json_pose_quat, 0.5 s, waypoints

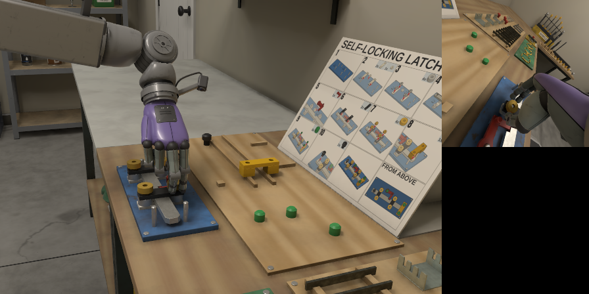R 378 550 47, -1 0 -100, 87 -50 -1, 29, tips 15 25 122, 24 70 123, 6 70 123, -9 31 77, -19 33 68. Base. Camera 919 89 376, -64 68 -35, 72 69 3
{"arm": {"position": [0.378, 0.550, 0.047], "rotation": [0.001, -0.866, -0.499, 0.004], "gripper": 0.029, "thumb": [0.015, 0.025, 0.122], "index": [0.024, 0.070, 0.123], "middle": [0.006, 0.070, 0.123], "ring": [-0.009, 0.031, 0.077], "little": [-0.019, 0.033, 0.068]}, "base": [0.000, 0.000, 0.000]}

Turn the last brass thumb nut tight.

{"arm": {"position": [0.376, 0.549, 0.047], "rotation": [0.002, -0.472, -0.882, 0.005], "thumb": [0.014, 0.025, 0.122], "index": [0.024, 0.069, 0.123], "middle": [0.006, 0.069, 0.123], "ring": [-0.009, 0.031, 0.078], "little": [-0.018, 0.032, 0.071]}, "base": [0.000, 0.000, 0.001]}
